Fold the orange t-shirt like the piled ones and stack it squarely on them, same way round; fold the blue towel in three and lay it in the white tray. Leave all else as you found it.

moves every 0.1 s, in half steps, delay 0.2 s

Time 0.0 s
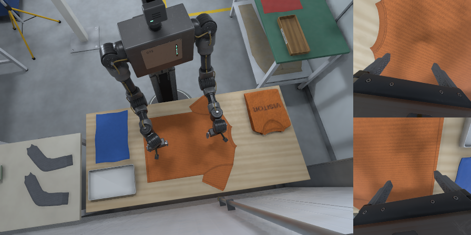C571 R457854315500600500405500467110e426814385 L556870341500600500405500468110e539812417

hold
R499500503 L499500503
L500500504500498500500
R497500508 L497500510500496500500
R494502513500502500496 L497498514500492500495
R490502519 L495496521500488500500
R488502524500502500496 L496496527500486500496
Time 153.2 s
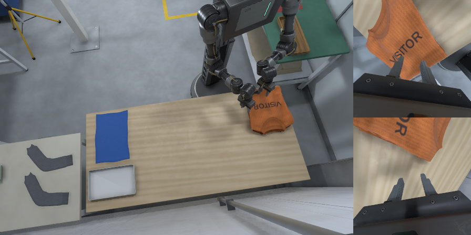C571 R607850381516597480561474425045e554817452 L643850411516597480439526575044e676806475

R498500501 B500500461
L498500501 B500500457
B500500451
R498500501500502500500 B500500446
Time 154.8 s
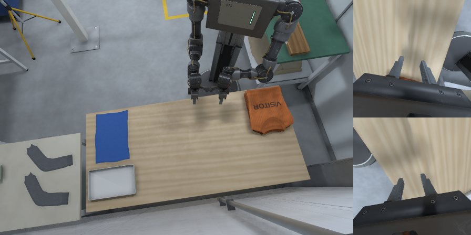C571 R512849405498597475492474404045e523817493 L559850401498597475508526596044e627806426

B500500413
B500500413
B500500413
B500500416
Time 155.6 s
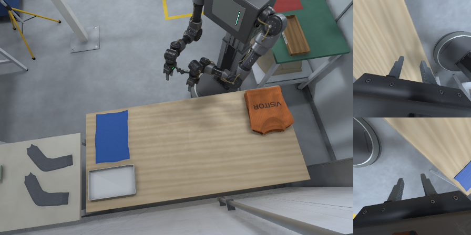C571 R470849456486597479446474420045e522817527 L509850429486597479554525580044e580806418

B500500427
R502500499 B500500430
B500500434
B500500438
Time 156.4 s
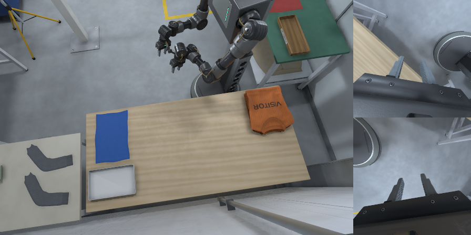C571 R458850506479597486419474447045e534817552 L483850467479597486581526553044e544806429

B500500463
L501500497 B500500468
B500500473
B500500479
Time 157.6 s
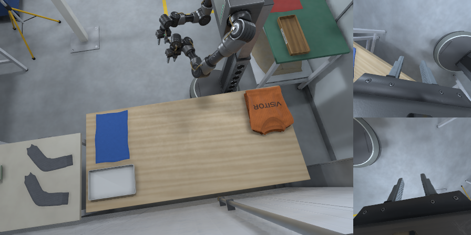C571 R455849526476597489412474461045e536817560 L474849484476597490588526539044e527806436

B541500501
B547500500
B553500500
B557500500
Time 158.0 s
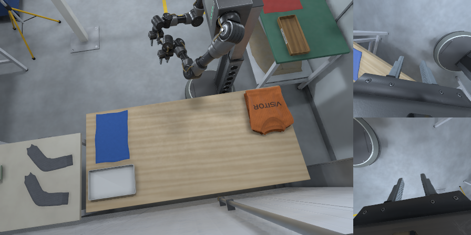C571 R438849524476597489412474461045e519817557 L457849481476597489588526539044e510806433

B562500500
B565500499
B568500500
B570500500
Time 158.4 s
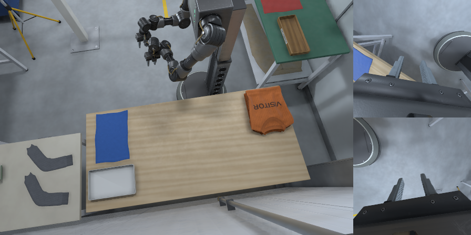C571 R412849520476597489412474461045e494817554 L431850477477597489588526539044e485806429

B573500500
B574500500
B572500500
B571500500
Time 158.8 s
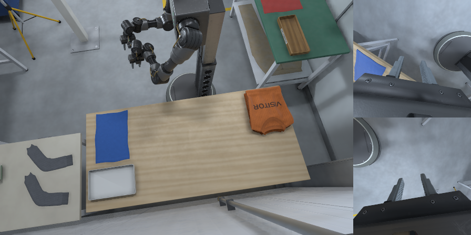C571 R381849515476597489412474461045e463817549 L400850473477597490588526539044e454806425

B570500499
B568500499
B563500500
B559500500
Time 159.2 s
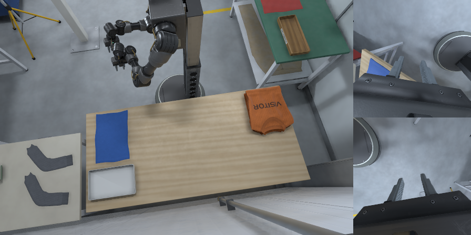C571 R351849511476597489412474461045e433817545 L370850469477597490588525539044e424806421

B554500500
B549500500
B543500500
B537500500
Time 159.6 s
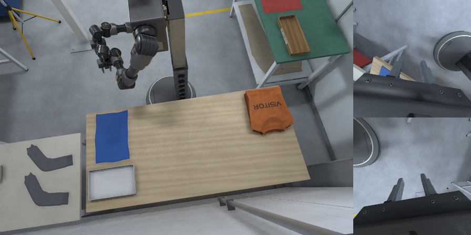C571 R327850508477597489412474461045e410817541 L346850465477597490588525539044e401806417

B530500500
B523500500
B516500500
B508500500
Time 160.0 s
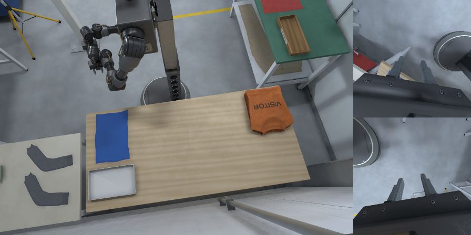C571 R314850506477597489412474461045e396817539 L333850463477597490589525539044e387806415

hold
hold
hold
hold
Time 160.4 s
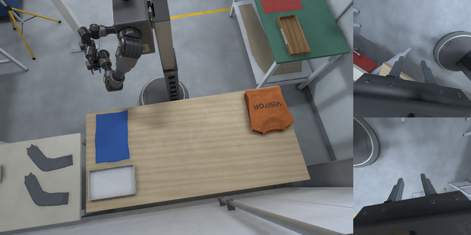C571 R312849505476597489412474461045e394817539 L331850463477597490588526539044e385806415

hold
hold
B502500505
B506500512
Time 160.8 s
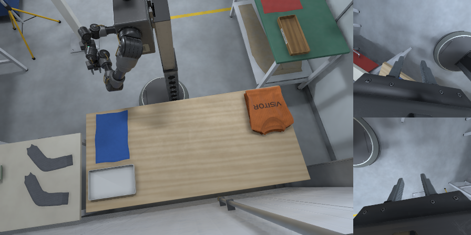C571 R312850505476597489412474461045e394817539 L331850463477597490588525539044e385806415

B509500521
R497502497 B513500528
B516501536
R499500496 B520501544
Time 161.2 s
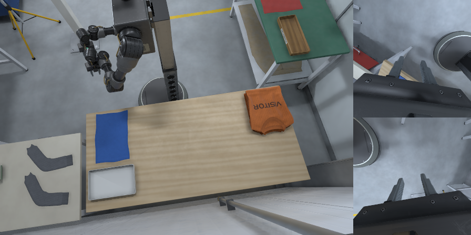C571 R308849498477597488414474456045e388817536 L329850456477597488586526544044e386806411

L501500497 B523501550
B526501556
B528502563
B530502567
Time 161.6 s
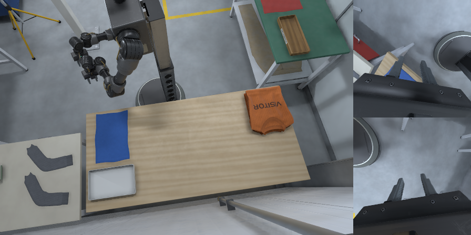C571 R299849475479597485421474444045e372817525 L326850438479597485579526556044e389806401

B533502570
R501500497 L501500497 B535502574
B536503579
B537503582
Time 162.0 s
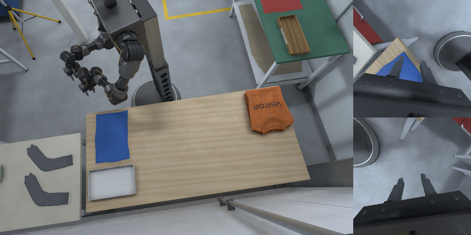C571 R291849442483597481435474429045e353817506 L326850411483597481565526572044e395806389

B538503582
B538503582
B538503583
B538503584
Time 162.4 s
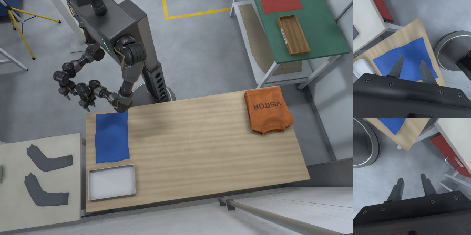C571 R292850402488597477455474415045e336817479 L333850380488597477545525585044e406806376

B536503580
B536503579
B535503574
B533503570
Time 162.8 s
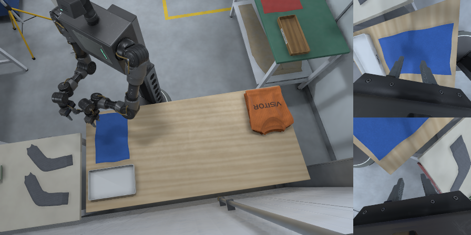C571 R303850363494597475477474406045e326817449 L348850352494597475523525594044e419806366

B531503567
B527502559
B525502553
B522502548
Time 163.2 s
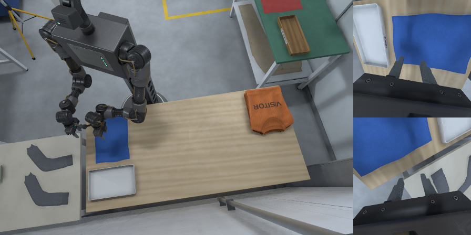C571 R319850334499597474497474403045e324817423 L365850333499597475503525597044e432806361

R499498503 L499498503 B520502543
B516501535
L498500501 B512501527
R499500503 B509501520
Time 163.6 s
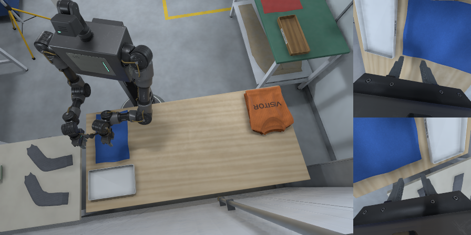C571 R331849317503597474509474404045e325817406 L378850322503597475491525596044e440806359

B505501513
R497500503 L499498503
hold
R499498503
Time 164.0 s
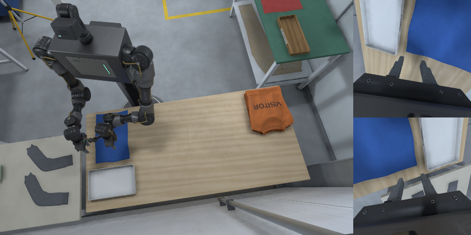C571 R335850313503597475513474404045e326817402 L381850319503597475487525596044e442806358

hold
hold
hold
hold
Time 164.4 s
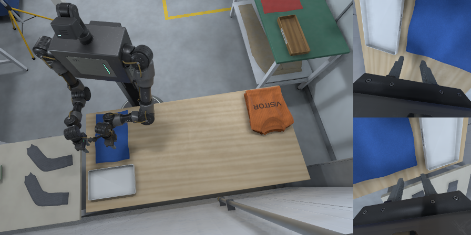C571 R335849313504597474513474404045e326817402 L381850320504597475487526596044e443806358

hold
B500500500
Le505510518
Le509518529
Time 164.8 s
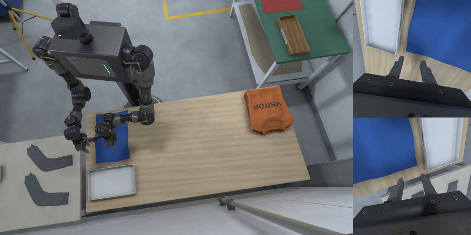C571 R335849313504597474513474404045e326817402 L382850320504597475487526596044e443806358

Le509520535
Le508518533
Le507518534
Le504516533
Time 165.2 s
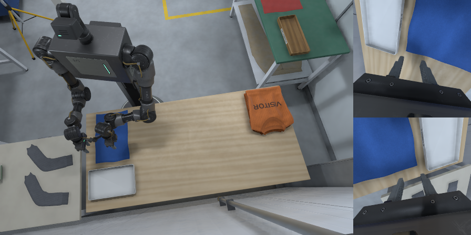C571 R335849313504597474513474404045e326817402 L382850320504597475487525596044e444809364

Le501514532
Le499514530
Le496512529
Le494512528
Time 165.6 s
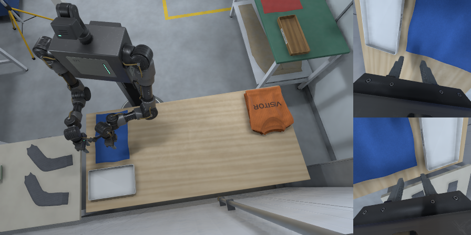C571 R335849313504597474513474404045e326817402 L382850320504597475487525596044e444812370

hold
hold
hold
hold
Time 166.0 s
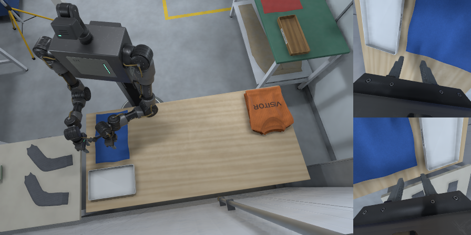C571 R335849313504597474513474404045e326817402 L381850320504597475487526596044e443814374

R500508500e500506500 L500508500e498508505
R500522500e500522500 L500522500e498522505
R500538500e498538501 L500538500e499538503
R500552500e499546503 L500552500e501546502
R500556500e497548503 L500556500e501548502
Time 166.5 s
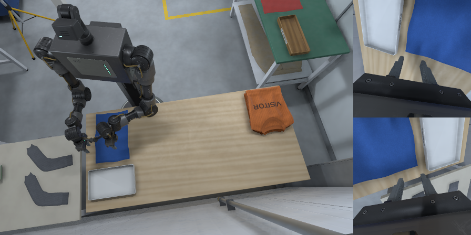C571 R335853313504597474513474404045e326820402 L381854320504597475487526596044e443817375

R500554500e499546503 L500552500e501546502
R501546502e500546500 L500546500e500546500
R500538500e502544499 L500538500e499544498
R500528500e503542497 L500528500e500542496
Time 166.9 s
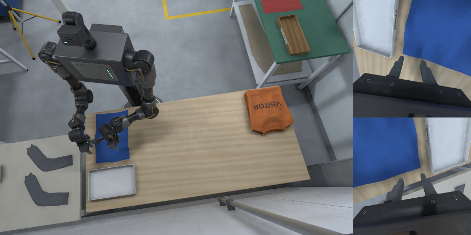C571 R335864313504597474513474404045e325830402 L381864320504597475487525596044e443827375

hold
hold
hold
hold
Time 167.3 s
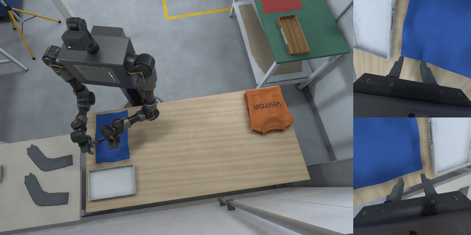C571 R335868313504597474513474404045e326835402 L382868319504597475487526596044e443832374

hold
R501506497 L504506499
R502510495503500501500 L507510495503500501500
R504516488507500502500 L514518491506500500500
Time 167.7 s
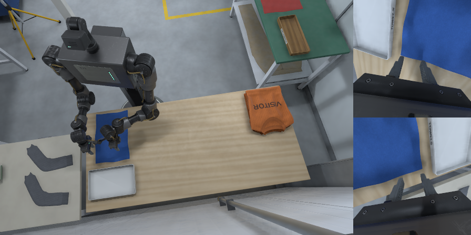C571 R335868313504597474513474404045e326835402 L382868320503597475487526596044e443832374

R505520485509500501500 L517520487507500502500
R504516488 L514516491
L507508495503500501500e491504514
Le488504513
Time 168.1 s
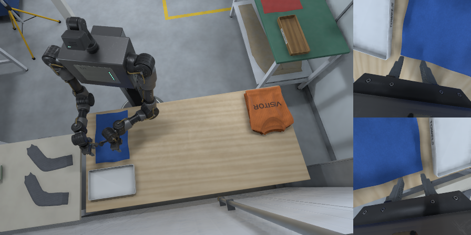C571 R336871311503598479513479403045e325834398 L384871318503598478487522597044e442833377

R498498501500500500497
R500508496503500501500 L505508496502500499500e487502511
R505520485507498502500 L512520487507500502500e482500509
R508532476511498502500 L514530480511498502500e478500504
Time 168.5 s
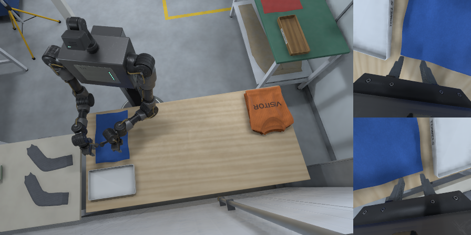C571 R336872311503598479513479403042e325834397 L385872317503598479487521597044e440833379

R507534474513500501500 L512532474511498502500e476496494
R505532474513500501500 L506532472511500502500
R503532475511500502500 L504532473513500501500
R503532475513500501500 L503532475513500501500
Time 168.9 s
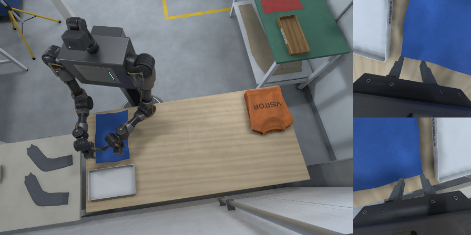C571 R337878306502599488514488402042e325831389 L387878312502599487486513598044e435833379

R503532475513500501500 L504532477513500501500
R504532477514500503500 L503534480514500503500
R504534481514500503500 L504536481514500503500
R501534487513500501500 L501534485513500501500
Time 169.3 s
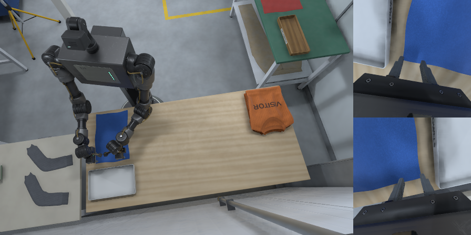C571 R338885301500600497514497401042e325826379 L388885308500600497486503599044e430830375

R501534491511500500500 L500532489511500502500
R500528496509500501500 L501528491509500501500
R501520497507500502500 L500522496
R501510497 L501510497502500499500
